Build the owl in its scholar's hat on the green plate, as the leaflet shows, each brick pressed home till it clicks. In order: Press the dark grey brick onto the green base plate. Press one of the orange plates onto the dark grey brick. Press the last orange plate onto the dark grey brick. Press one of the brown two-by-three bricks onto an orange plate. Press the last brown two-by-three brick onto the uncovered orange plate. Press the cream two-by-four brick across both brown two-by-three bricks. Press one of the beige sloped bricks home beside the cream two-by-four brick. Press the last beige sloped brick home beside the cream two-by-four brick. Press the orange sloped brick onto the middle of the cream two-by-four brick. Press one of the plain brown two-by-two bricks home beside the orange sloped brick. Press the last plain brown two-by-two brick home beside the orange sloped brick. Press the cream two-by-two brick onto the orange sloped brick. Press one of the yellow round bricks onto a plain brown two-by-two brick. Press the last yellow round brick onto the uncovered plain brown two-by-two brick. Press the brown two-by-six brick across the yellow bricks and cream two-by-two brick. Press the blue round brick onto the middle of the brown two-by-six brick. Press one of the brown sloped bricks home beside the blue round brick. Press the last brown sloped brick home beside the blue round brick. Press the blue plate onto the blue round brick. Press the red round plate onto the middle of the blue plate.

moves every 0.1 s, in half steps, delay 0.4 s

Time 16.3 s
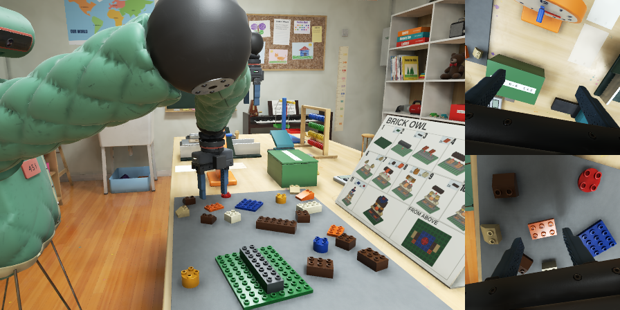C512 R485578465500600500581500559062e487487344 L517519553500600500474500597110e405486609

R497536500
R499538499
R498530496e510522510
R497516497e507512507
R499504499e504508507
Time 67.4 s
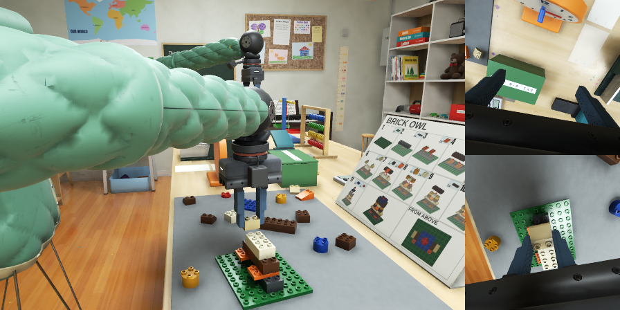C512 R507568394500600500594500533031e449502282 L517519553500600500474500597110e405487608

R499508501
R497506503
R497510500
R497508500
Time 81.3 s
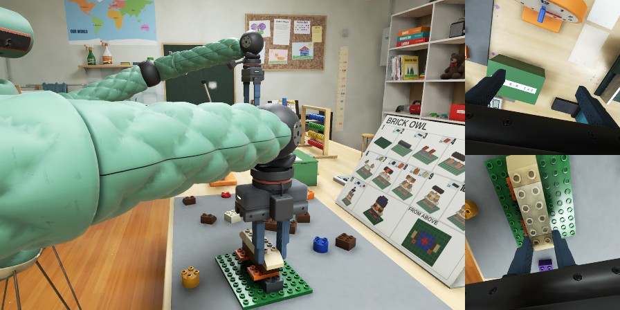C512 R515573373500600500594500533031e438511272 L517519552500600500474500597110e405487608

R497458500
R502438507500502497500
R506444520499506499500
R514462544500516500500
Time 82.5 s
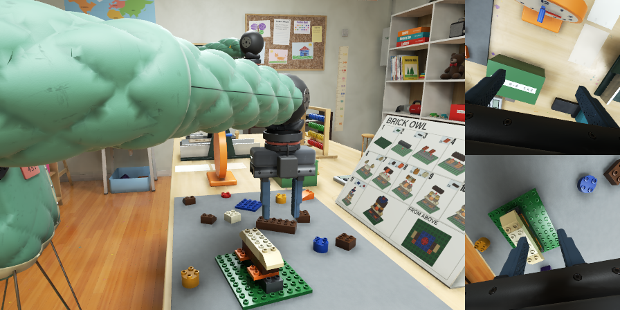C512 R523562394500600500600500506046e454497288 L517519553500600500474500597110e405487608

R547524630500550497500e577492637
R547526630500550497500e571498643
R547526628501550499500e563504643
R548524632501552499500
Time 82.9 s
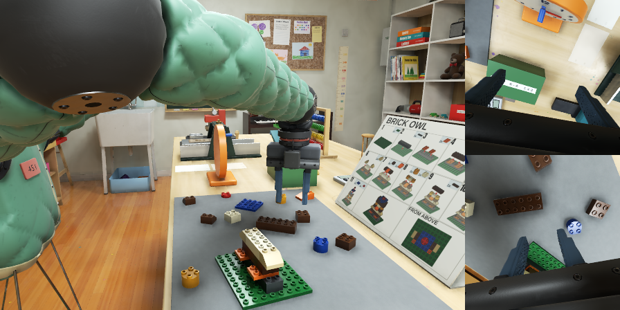C512 R532565418499600500596501474046e472488313 L517519552500600500474500597110e405486608

R548522632501552499500
R548520626501548499500
R544518616501546499500
R536512595500538497500e523524621
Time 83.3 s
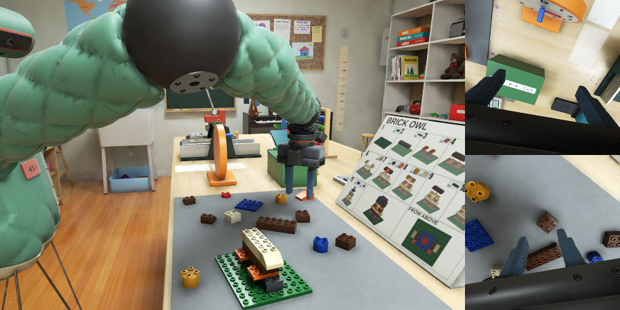C512 R543571449499600499578500437046e485486340 L517519553500600500474500597110e405486609

R526508569500528497500e515520594
R516502538501518499500
R507498513
hold
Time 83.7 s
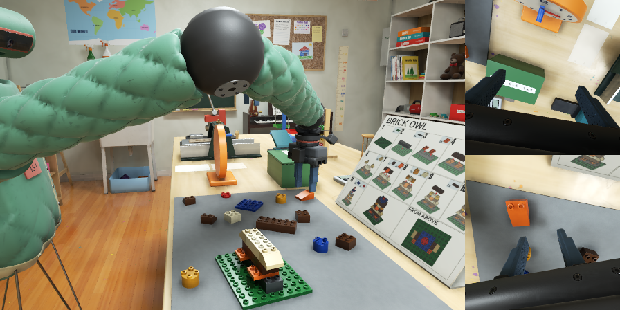C512 R553576475499600499552500414046e493489367 L517519553500600500474500597110e405486609

hold
hold
hold
hold
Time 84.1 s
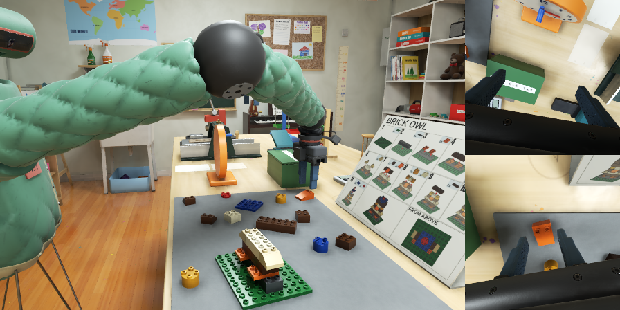C512 R557578485499600499538500408046e495490379 L517519553500600500474500597110e405486608

R498498493
hold
R500496494
hold
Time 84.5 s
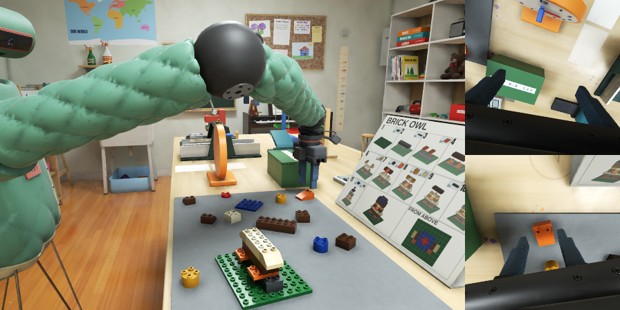C512 R557578486499600500539500408046e495490379 L517519553500600500474500597110e405486609

hold
R499516499
R496534499
R497538497
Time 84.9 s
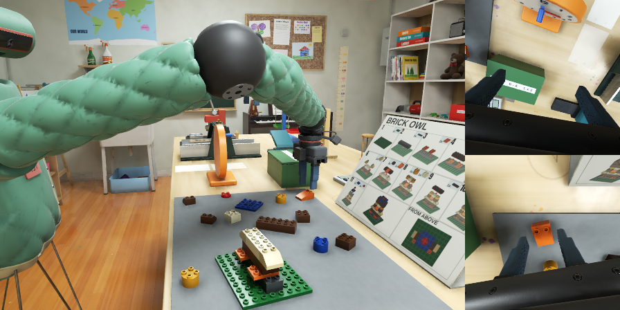C512 R557578485500600500539500408046e495490379 L517519553500600500474500597110e405486609

R499526499
R499514499
hold
hold
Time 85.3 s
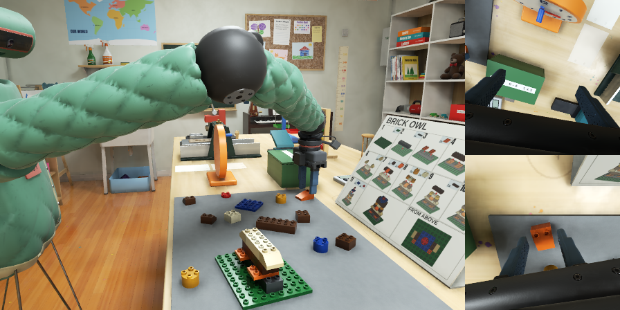C512 R557583485499600500539500408046e495492379 L517519553500600500474500597110e405486609

hold
R500498497500500500460
R500498497500500500460
R499496499501500499460
R497496497501500499467
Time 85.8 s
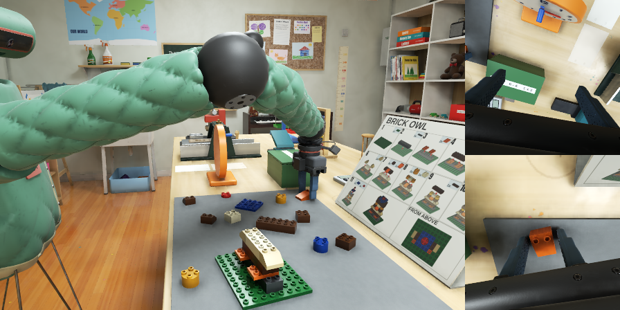C512 R557586485500600500539500408046e496493379 L517519553500600500474500597110e405486609

R497494497
R497484497
R497472497
R493466485
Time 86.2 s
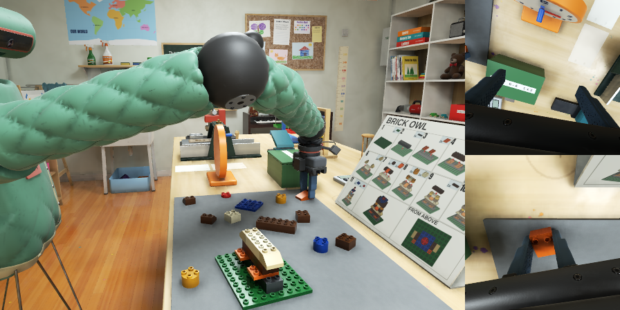C512 R557586485500600500539500408031e496494379 L517519553500600500474500597110e405486609

R487464468
R473464438e490482455
R461466413
R451466392500502500500
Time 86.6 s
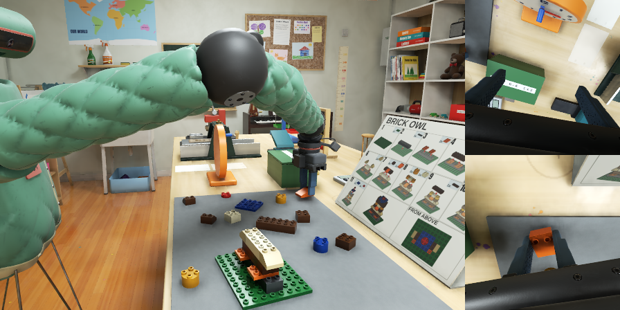C512 R557583485500600500539500408031e495492378 L517519553500600500474500597110e405486609

R448468384
R445468378499502501500
R445470378499502501500e462490395
R445470378499504501500e456494392
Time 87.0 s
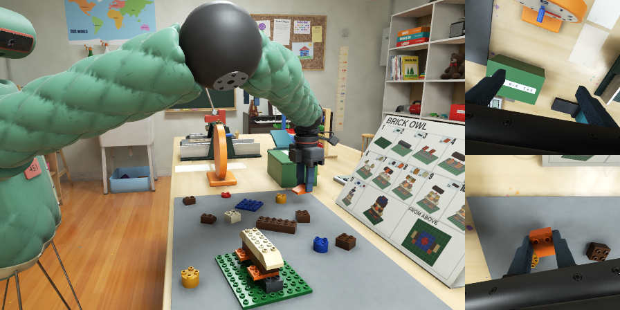C512 R552577474501600500539500408031e492486366 L517519553500600500474500597110e405486608

R445472378e452498394
R446474380e449506397
R445476378499502501500e444512394
R446480380e441518397
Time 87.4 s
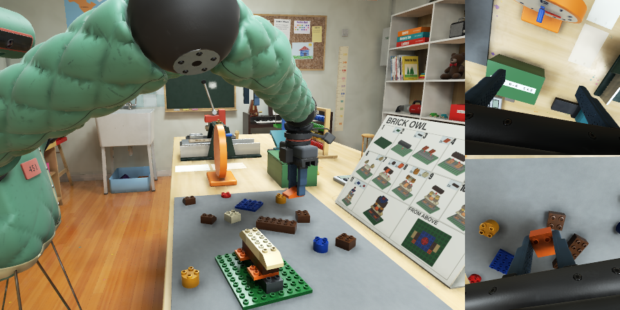C512 R541571450501600500537500407031e484481341 L517519553500600500474500597110e405487609

R445482378499502501500e435524397
R445488378499502501500e431534398
R445492384e433548403
R448496389499502501500e438576405
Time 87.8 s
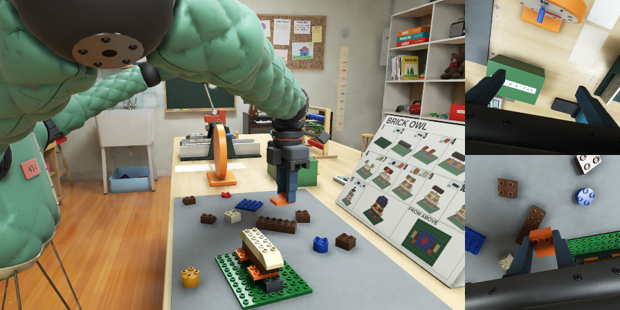C512 R528565422501600500536500407031e471481316 L517519553500600500474500597110e405487609

R457498403499502501500e449594418
R467502427e462578441
R478500454e477540469
R488500480
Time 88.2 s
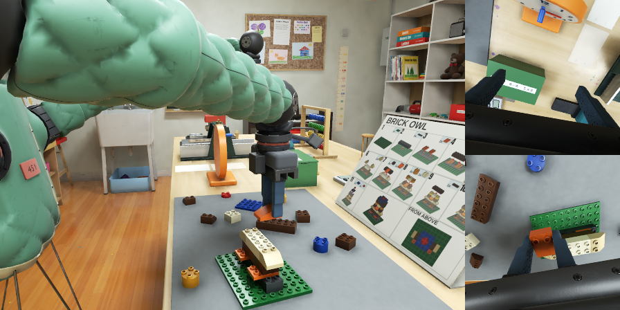C512 R517563397501600500535500406031e454488292 L517519553500600500474500597110e405487608

R494500494
R499502501
R499504501500502500500
R497504500
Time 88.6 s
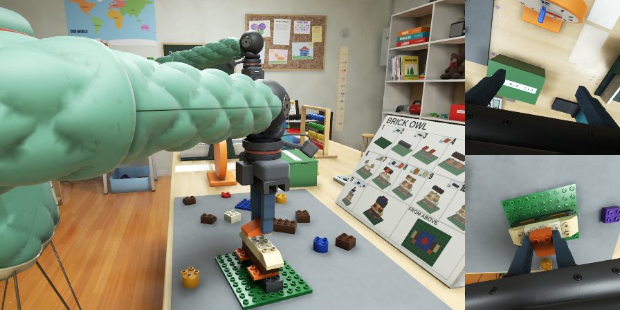C512 R511564384500600500534500406031e444503278 L517519552500600500474500597110e405487608

hold
hold
hold
hold
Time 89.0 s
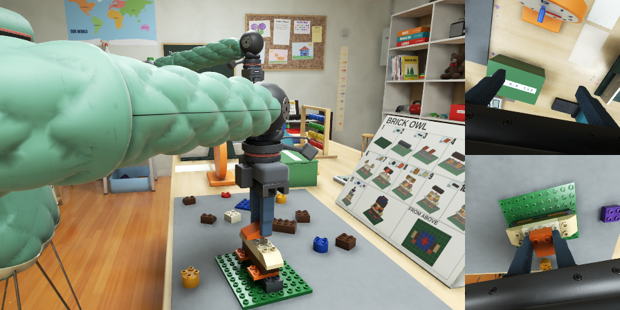C512 R511565384500600500533500406031e443503277 L517519552500600500474500597110e405487608

R499496501
R497496503
R499496504
R499496504
hold
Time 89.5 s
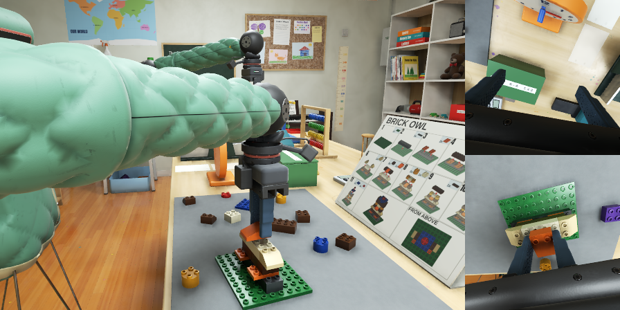C512 R511565383500600500533500406031e443504277 L517519553500600500474500597110e405487608

hold
hold
hold
hold
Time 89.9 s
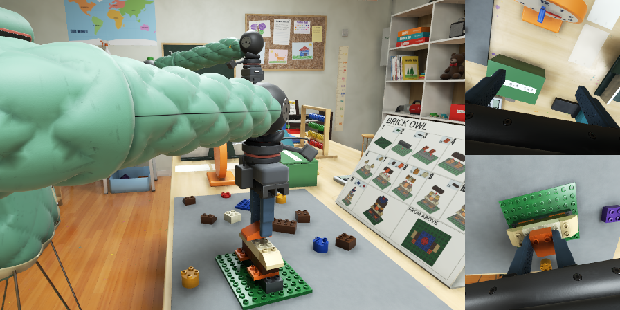C512 R511565384500600500533500406031e444503278 L517519552500600500474500597110e405487608

R496502502
R496506502
R499508501
R499508501
R497508500
R497508500
R497512500
R497514500
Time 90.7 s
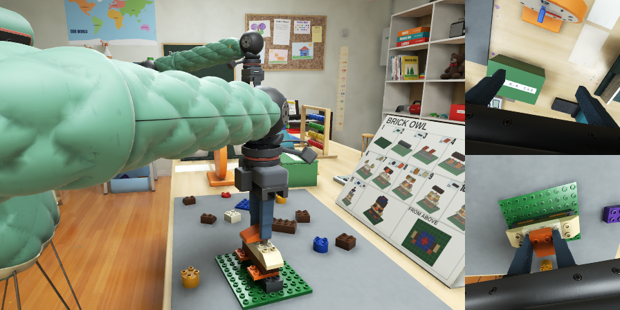C512 R511567384500600500533500406031e444504278 L517519552500600500474500597110e405487608

R497514500500500500500
hold
R497506500
R497498500
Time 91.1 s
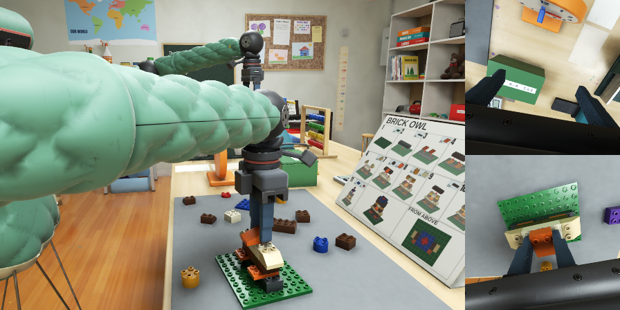C512 R511568384500600500533500406031e444505277 L517519553500600500474500597110e405487608

hold
R497496500
hold
hold
hold
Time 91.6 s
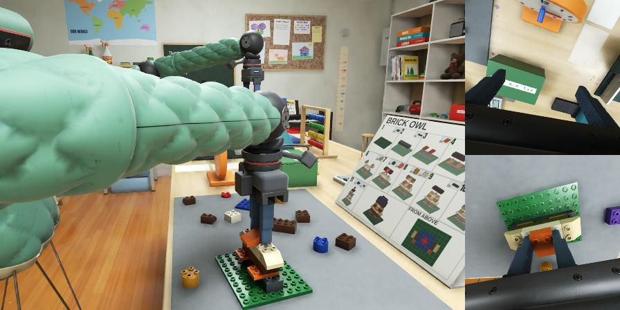C512 R511568384500600500533500406031e444505277 L517519553500600500474500597110e405487608

hold
R497496503500500500515
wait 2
R497496500
hold
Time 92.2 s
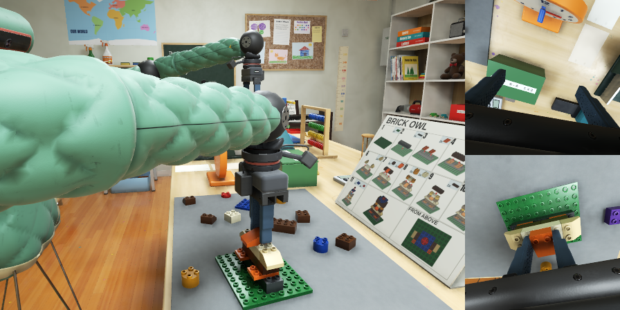C512 R511568384500600500533500406031e444505277 L517519552500600500474500597110e405487608

hold
R499480501
R499452501e506482508
R504440504e509472514
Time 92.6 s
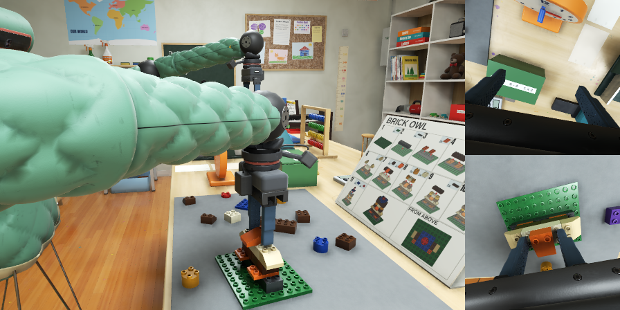C512 R511568384500600500533500406046e444505277 L517519553500600500474500597110e405487608

R516454512500496500500
R539480523500490500500
R567502537500482500500
R589522546500478500500e575476572
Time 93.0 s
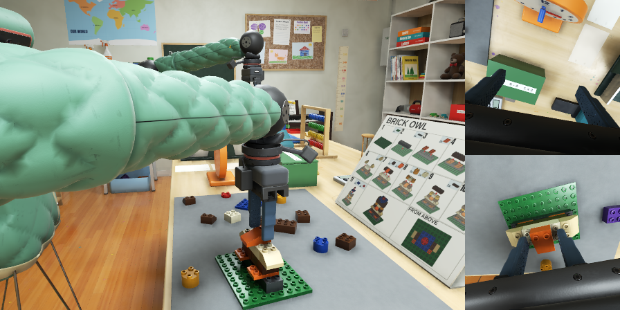C512 R511564384500600500533500406046e443504277 L517519552500600500474500597110e405487608

R603534557501474499500e586478587
R606542560500474497500e588490593
R609550560500472497500e590504597
R606550557500474497500e584510597
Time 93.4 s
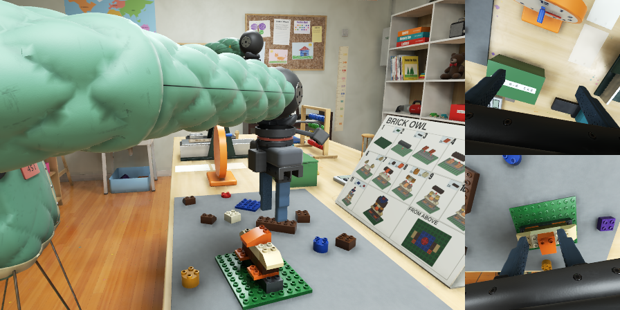C512 R520559388500600500540500408046e449499283 L517519553500600500474500597110e405487608

R597546551501476499500e577518593
R577536543500480497500e563520579
R553524528500486497500e545516560
R527512515500492497500
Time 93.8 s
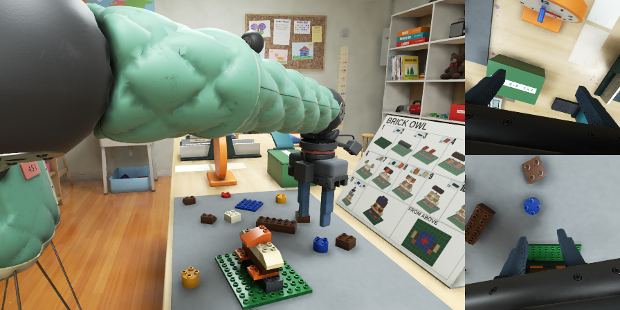C512 R542569400499600500556500417046e466496300 L517519553500600500474500597110e405487608

R509502505
hold
hold
hold
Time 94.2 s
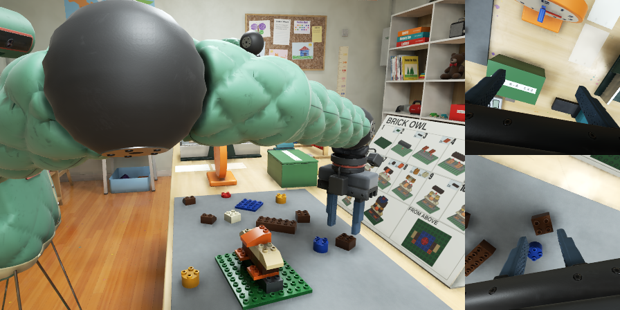C512 R559577409499600500568500426046e477498315 L517519553500600500474500597110e405486608

hold
R499496499
hold
R499496499
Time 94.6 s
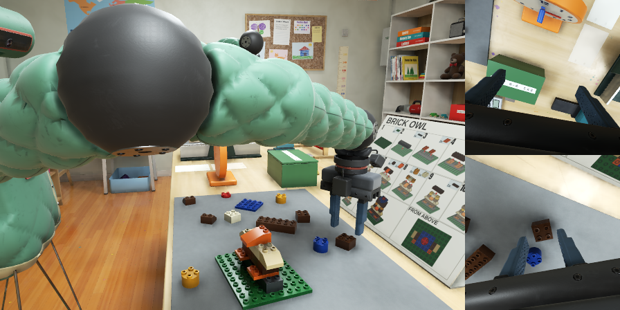C512 R560578410500600500569500427046e478499316 L517519553500600500474500597110e405486609

hold
R497498500
hold
R497500500
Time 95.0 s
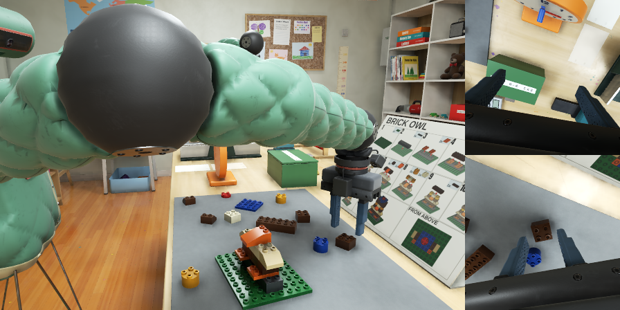C512 R561578410500600500569500427046e478499316 L517519553500600500474500597110e405486609

R497514500
R496532502
R496538502
R499528501
R499514501
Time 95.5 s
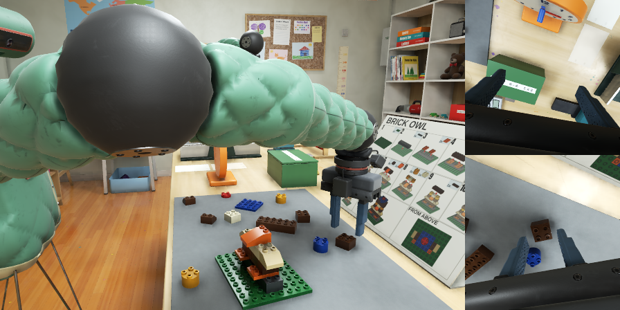C512 R561578410500600500569500427046e478499315 L517519553500600500474500597110e405486609

hold
R497496500
hold
R499496499500500500460
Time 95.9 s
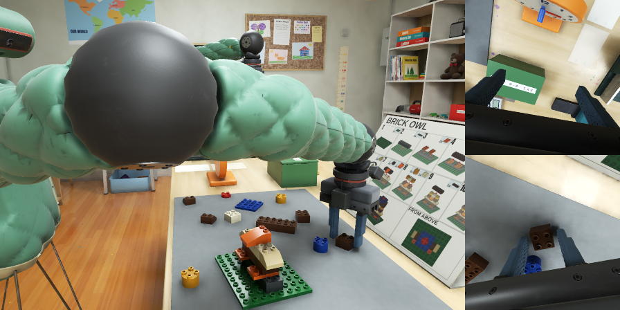C512 R560585410500600500568500427046e479502316 L517519553500600500474500597110e405486609

R499496499500500500460
R497498500500500500460
R499496501500500500490
R499490501500500500490
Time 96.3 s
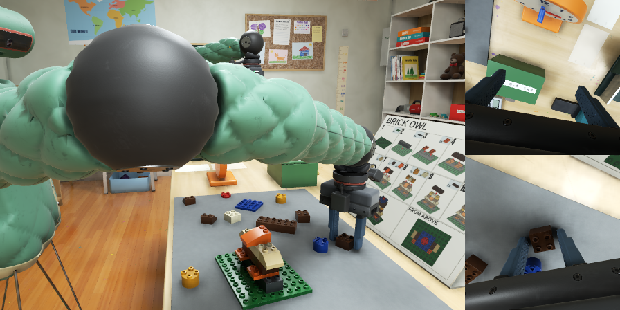C512 R560586410500600500568500427046e479502316 L517519553500600500474500597110e405486609

R499462501500500500490
R496432499500498500500e499476510
R484416490500490500500
R470420482500480500500
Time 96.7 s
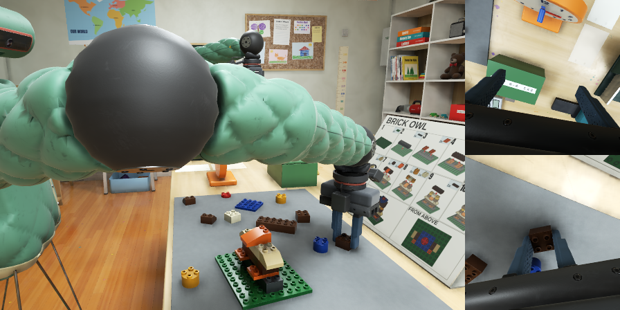C512 R560586410500600500569500427031e479502316 L517519553500600500474500597110e405486609

R445428462500464500500
R422436442500448500500
R405448432500436500500e442504425
R395456425499426501500
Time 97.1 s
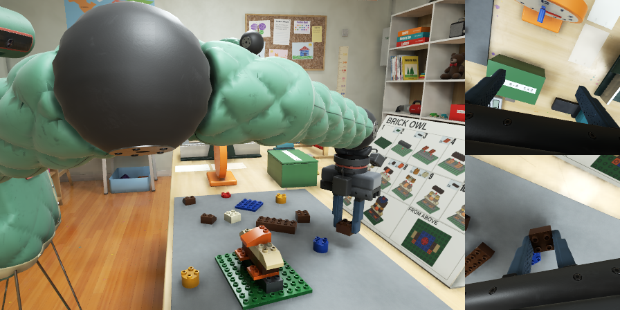C512 R559575409500600500571500429031e476498314 L517519553500600500474500597110e405486609

R392468425499424501500
R391480423500424503500
R401492430500432503500e432540429
R409498436499438501500e435538438
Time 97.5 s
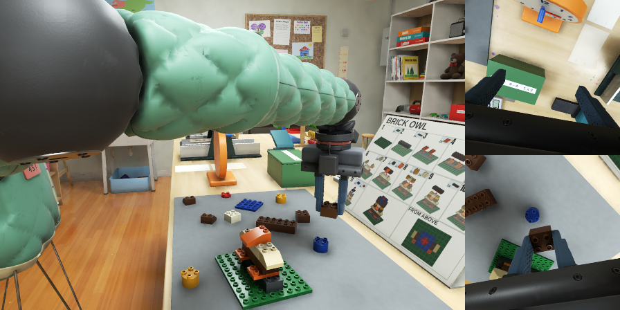C512 R545562398501600500591499458031e465497299 L517519553500600500474500597110e405486609

R432502455499454501500e455528460
R454508470499468501500
R478512488
R491512497499496501500
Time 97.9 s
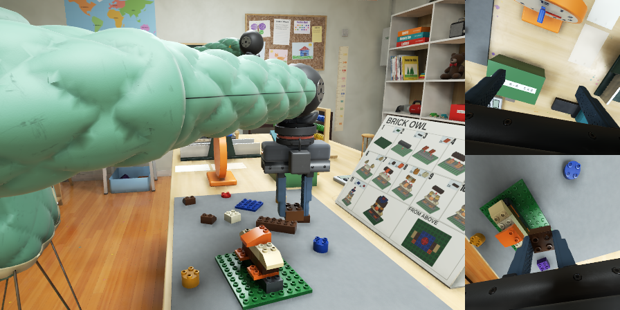C512 R524558383501600501600499509031e448504280 L517519552500600500474500597110e405487608

R497510500
R497506500
R497502500
hold
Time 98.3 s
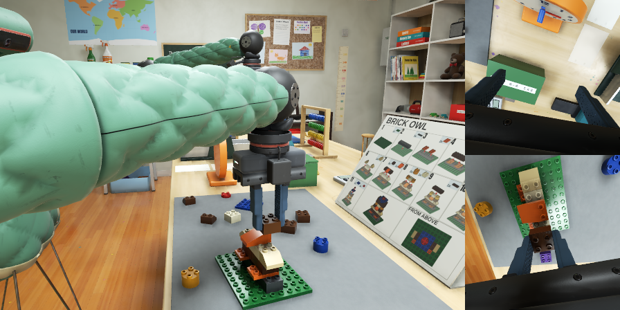C512 R514560376500600500594499533031e439509273 L517519553500600500474500597110e405487609

hold
hold
hold
hold
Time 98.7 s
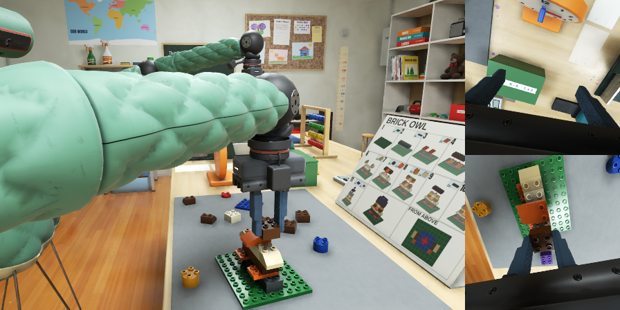C512 R514562375500600500594500533031e439510273 L517519552500600500474500597110e405487608

R497496503
hold
R497496503
hold
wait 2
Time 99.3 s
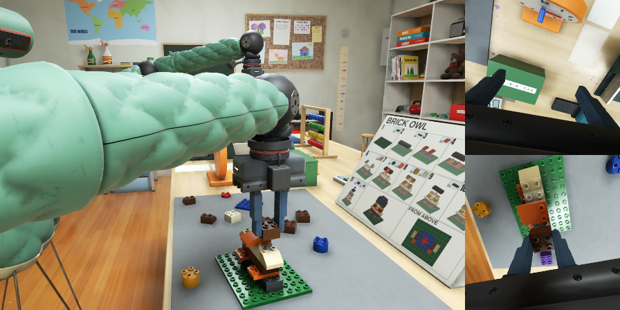C512 R514562376500600500594500533031e439510273 L517519552500600500474500597110e405487608

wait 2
R499506501
R497516503500498500500
R497522503
R497518503
R497514503
R497510503
R497508500
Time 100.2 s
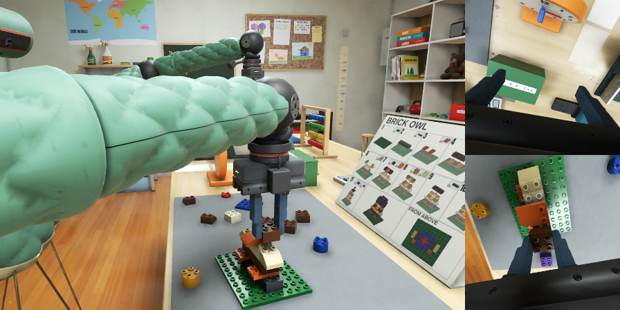C512 R514563376500600500594500533031e440511273 L517519553500600500474500597110e405487608

R497508500
R497512500
R497514500
R497514500
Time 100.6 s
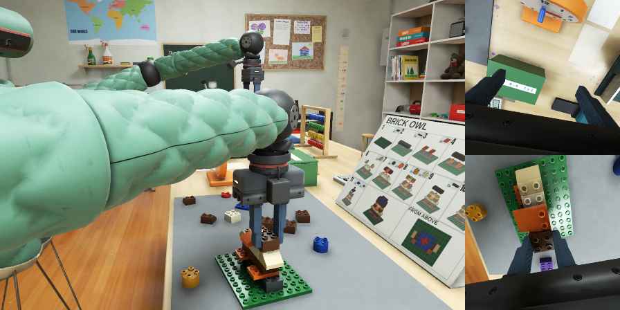C512 R514567376500600500594500534031e440512273 L517519552500600500474500597110e405487608

hold
R497508500
R497500500
R497498500
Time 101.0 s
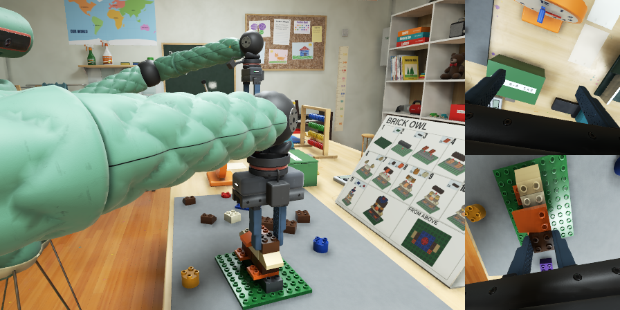C512 R514568376500600500594500534031e440512273 L517519553500600500474500597110e405487608

hold
hold
hold
R497498500500500500515
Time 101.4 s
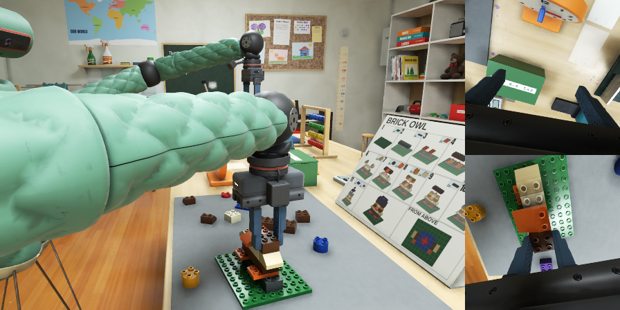C512 R514568376500600500594500534031e440512273 L517519553500600500474500597110e405487608

hold
hold
hold
R497490503e510486510
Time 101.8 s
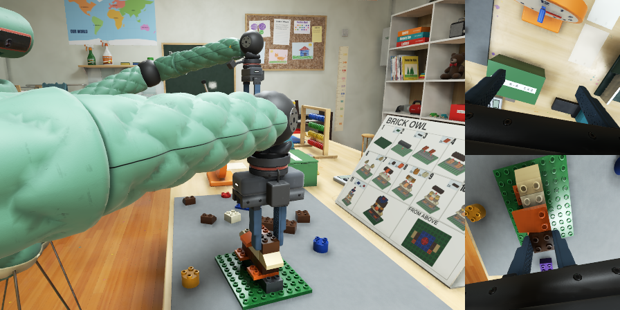C512 R514568376500600500594500534031e440512273 L517519552500600500474500597110e405487608

R497466503
R499438504
R505440515500502500500
R512456534500506500500
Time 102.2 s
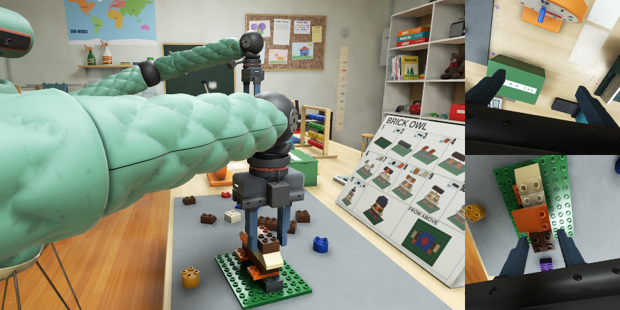C512 R513569376500600500594500534046e440512273 L517519552500600500474500597110e405487608

R526480563500510500500
R539496590500512500500e580450576
R548508612500516500500
R552518619499518499500
